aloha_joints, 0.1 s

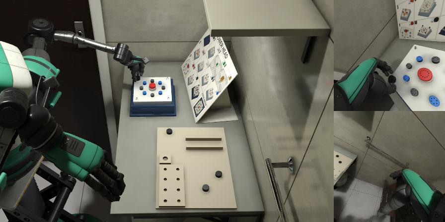R joints 128 50 -61 86 -95 115 -146, 438 -272 547, 0 0 -100, 100 0 0, 96, tips 15 -12 123, 21 106 124, 4 106 125, -13 107 122, -28 104 102. L joints 87 118 -95 117 49 -74 90, 281 625 97, 0 0 -100, -18 -98 0, 33, tips 15 -23 124, 24 -70 126, 6 -71 125, -10 -40 66, -21 -39 60. Torso joints 272. Base. Camera 665 -671 1154, -13 71 -69, 98 19 1
[1.525, 2.054, -1.663, 2.047, 0.861, -1.283, 1.565, 0.34, 0.015, -0.023, 0.124, 0.024, -0.070, 0.126, 0.006, -0.071, 0.125, -0.010, -0.040, 0.066, -0.021, -0.039, 0.060, 2.231, 0.878, -1.072, 1.502, -1.657, 2.002, -2.551, 1.00, 0.015, -0.012, 0.123, 0.021, 0.106, 0.124, 0.004, 0.106, 0.125, -0.013, 0.107, 0.122, -0.028, 0.104, 0.102, 0.272, 0.000, 0.000, 0.000]

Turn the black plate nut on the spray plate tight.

[1.528, 1.886, -1.644, 1.937, 0.924, -1.606, 1.954, 0.34, 0.015, -0.023, 0.124, 0.024, -0.071, 0.126, 0.006, -0.070, 0.125, -0.010, -0.040, 0.066, -0.021, -0.039, 0.060, 2.231, 0.878, -1.071, 1.501, -1.656, 2.002, -2.551, 1.00, 0.015, -0.012, 0.123, 0.021, 0.106, 0.124, 0.004, 0.106, 0.125, -0.013, 0.107, 0.122, -0.028, 0.104, 0.102, 0.272, 0.000, 0.000, 0.000]
